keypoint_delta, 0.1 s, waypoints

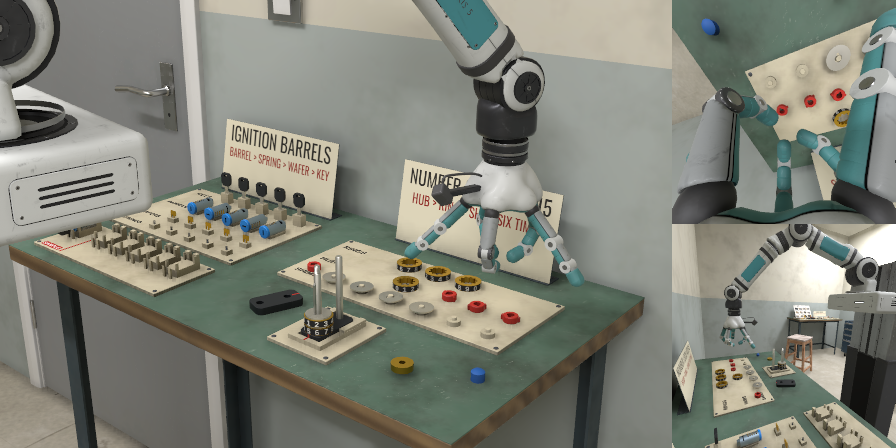R 214 503 1167, -1 100 0, 43 0 90, 31, tips 0 -24 132, 112 -37 130, 14 19 132, -14 19 133, -112 -37 130. Base. Camera 593, -1 35 94, 100 1 0

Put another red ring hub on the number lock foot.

R507525502506501502496500497t500501499i500500500m500500500r500499500l499500499 B501500500
